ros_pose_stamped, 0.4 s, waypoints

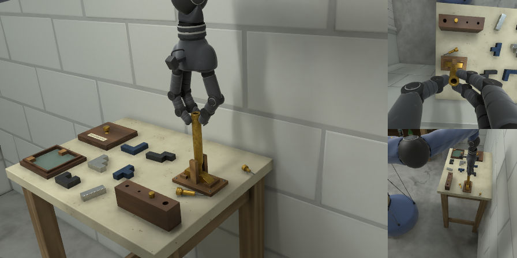R 860 -58 184, 1 0 -100, 9 100 0, 8, tips 0 -17 175, 15 17 177, -15 9 176. Camera 188 -531 509, 74 54 -40, 56 -83 -7
pose: {position: {x: 0.8604, y: -0.0581, z: 0.1845}, orientation: {x: 0.046, y: 0.999, z: 0.002, w: 0.004}}
gripper: {position: 0.0076}
thumb: {thumb_x: 0.0000, thumb_y: -0.0168, thumb_z: 0.1753}
index: {index_x: 0.0152, index_y: 0.0170, index_z: 0.1774}
middle: {middle_x: -0.0152, middle_y: 0.0095, middle_z: 0.1762}

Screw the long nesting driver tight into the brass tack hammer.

pose: {position: {x: 0.8582, y: -0.0568, z: 0.1841}, orientation: {x: 0.406, y: 0.914, z: 0.002, w: 0.003}}
gripper: {position: 0.0000}
thumb: {thumb_x: 0.0000, thumb_y: -0.0033, thumb_z: 0.1694}
index: {index_x: 0.0152, index_y: 0.0036, index_z: 0.1719}
middle: {middle_x: -0.0152, middle_y: 0.0021, middle_z: 0.1730}
